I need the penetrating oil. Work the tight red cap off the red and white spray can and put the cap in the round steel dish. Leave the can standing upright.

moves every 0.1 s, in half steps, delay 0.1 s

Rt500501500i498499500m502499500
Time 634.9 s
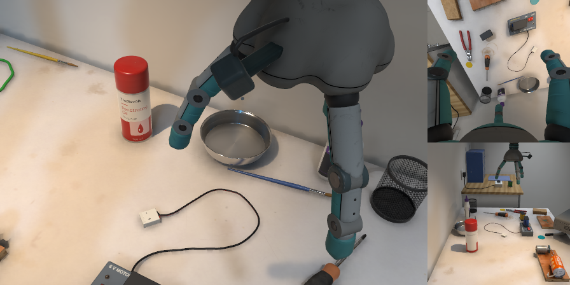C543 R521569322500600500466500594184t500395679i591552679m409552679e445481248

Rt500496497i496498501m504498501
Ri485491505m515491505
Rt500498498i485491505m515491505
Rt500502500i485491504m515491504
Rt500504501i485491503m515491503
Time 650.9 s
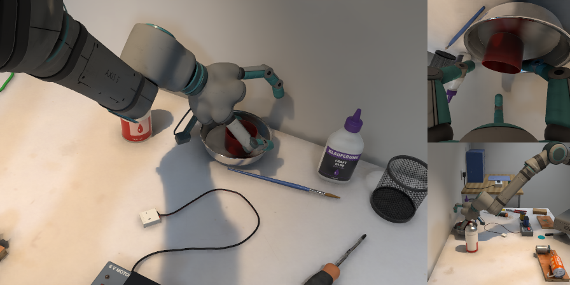C543 R530630407572564525482482597108t500435677i555532678m446531679e452525303

hold
R500498500
hold
R498492498
R493486497
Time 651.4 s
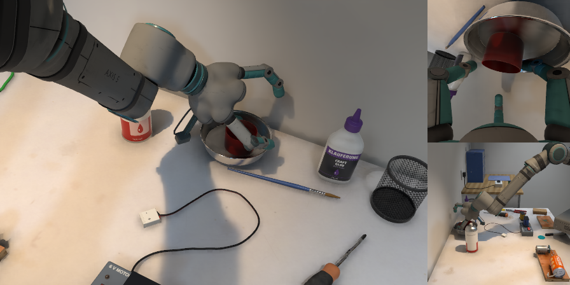C543 R530630407572564525482482597106t500437678i555532678m446531679e452525303

R489474496
R483458493
R476440488
R468428481
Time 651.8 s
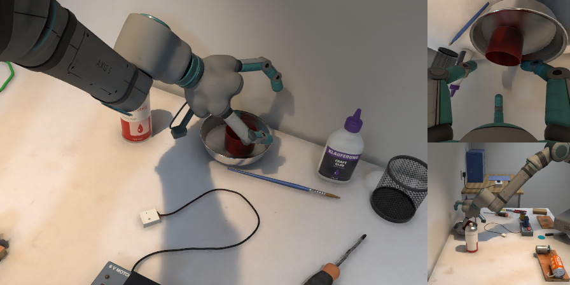C543 R528624406572564526482482597106t500437678i555532678m446531679e450520300

R470422477
R471422475
R473432476
R480444481
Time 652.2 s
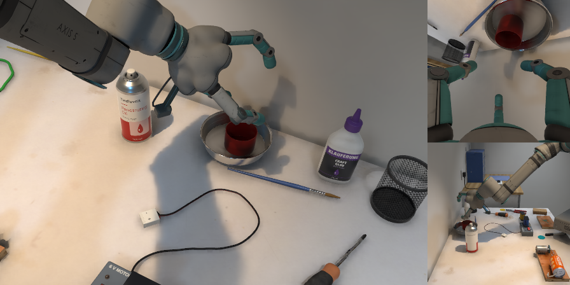C543 R520606401572564526482481596106t500437678i554532678m446531679e444506290

R487460484
R490472490
R495484493
hold
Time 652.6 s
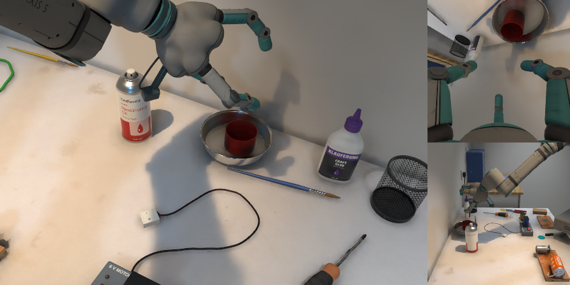C543 R518598398572564526482481597106t500437678i554532678m446531679e443502286

R500498500
hold
hold
hold
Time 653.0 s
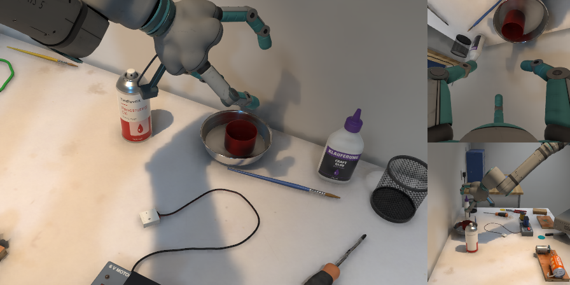C543 R517597398572564526482482597106t500437678i554532678m446531679e443502286

hold
hold
hold
hold
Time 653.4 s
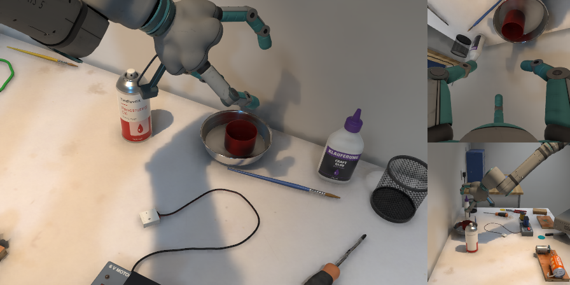C543 R517597398572564525482482597106t500437678i554532678m446531679e443502286

done
